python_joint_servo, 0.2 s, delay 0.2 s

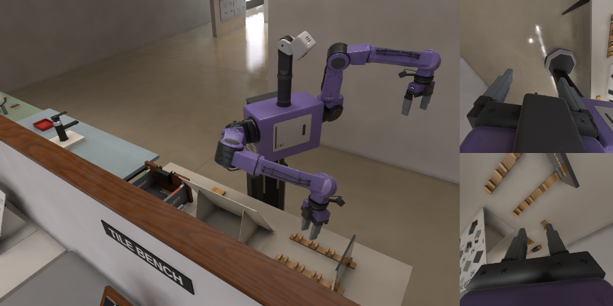R joints 113 33 63 90 72 102 -71, 543 -182 255, 0 -17 -99, 100 1 0, 40. L joints 170 -13 -52 101 47 -100 -22, 345 466 498, 0 0 -100, 0 -100 0, 94. Torso joints 802. Base. Camera 1181 -706 1157, -77 29 -56, 39 92 -6
right.servo_j([1.979, 0.575, 1.097, 1.573, 1.264, 1.773, -1.237])
right.gripper.move(0.040)
left.servo_j([2.967, -0.235, -0.906, 1.769, 0.823, -1.749, -0.391])
left.gripper.move(0.094)
torso.move(0.802)
base.move(0.000, 0.000, 0.000)

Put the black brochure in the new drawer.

right.servo_j([1.874, 0.321, 1.195, 1.372, 1.343, 1.695, -1.413])
left.servo_j([2.967, -0.234, -0.906, 1.767, 0.823, -1.751, -0.390])
